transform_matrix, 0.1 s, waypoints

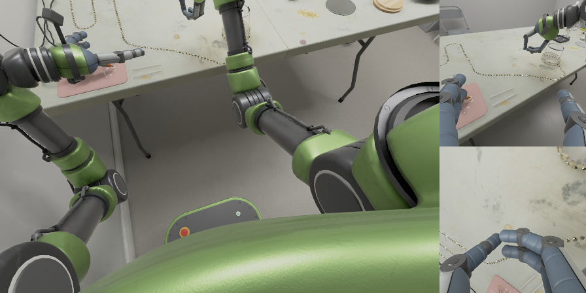R 776 -132 96, 35 19 -92, -81 -43 -39, 0, tips 0 -24 146, 12 -8 133, -12 -8 133. L 568 105 190, 74 -51 -43, -57 -82 0, 126, tips 0 75 145, 12 -74 147, -12 -74 147. Camera 91 -18 525, 39 -13 -91, -31 -95 0
right matrix: 0.473 -0.811 0.345 0.776 -0.881 -0.434 0.188 -0.132 -0.002 -0.393 -0.919 0.096; gripper: 0.000; thumb: 0.000 -0.024 0.146; index: 0.012 -0.008 0.133; middle: -0.012 -0.008 0.133
left matrix: 0.349 -0.569 0.745 0.568 -0.245 -0.822 -0.514 0.105 0.905 -0.003 -0.426 0.190; gripper: 0.126; thumb: 0.000 0.075 0.145; index: 0.012 -0.074 0.147; middle: -0.012 -0.074 0.147

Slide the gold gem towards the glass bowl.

right matrix: 0.472 -0.810 0.349 0.782 -0.882 -0.433 0.189 -0.090 -0.002 -0.397 -0.918 0.063; index: 0.012 -0.008 0.132; middle: -0.012 -0.008 0.132
left matrix: 0.349 -0.569 0.744 0.568 -0.245 -0.822 -0.514 0.104 0.905 -0.003 -0.426 0.190
